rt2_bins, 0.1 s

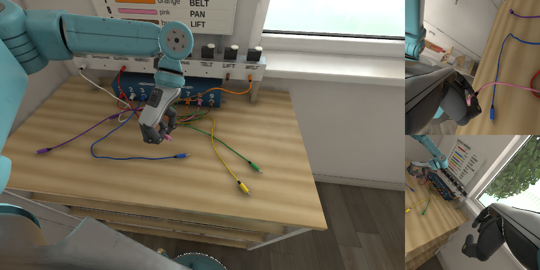R 433 -303 255, 16 23 -96, 76 59 27, 10, tips 17 29 106, 18 65 107, 6 44 74. L 391 216 88, -5 -22 -97, 97 -24 0, 0, tips 18 -35 106, 19 -56 108, 6 -45 63. Base. Camera 184 28 447, 56 23 -79, 38 -92 0

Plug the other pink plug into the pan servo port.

0 128 128 128 128 128 128 226 128 128 128 128 128 128 128 128 128 135 129 134 130 127 152 255 128 127 127 128 129 127 128 128 128 128 128 128
